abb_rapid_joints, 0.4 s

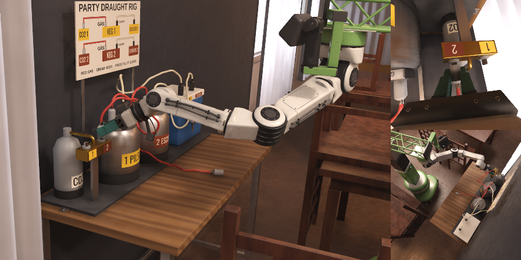R joints -57 69 70 71 -51 -44 -14, 1062 212 241, 85 4 -52, -4 100 0, 24. Torso joints 427. Camera 591 1581 696, 12 -95 -29, -99 -14 6
MoveAbsJ [-57.2,69.2,69.9,71.1,-50.8,-43.5,-14.3], vmax, fine, tool0;
g_MoveTo 23.7;
Set_torso [426.5];

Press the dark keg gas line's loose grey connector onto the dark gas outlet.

MoveAbsJ [-57.2,68.3,70.3,70.2,-51.8,-42.9,-12.8], vmax, fine, tool0;
g_MoveTo 0.0;
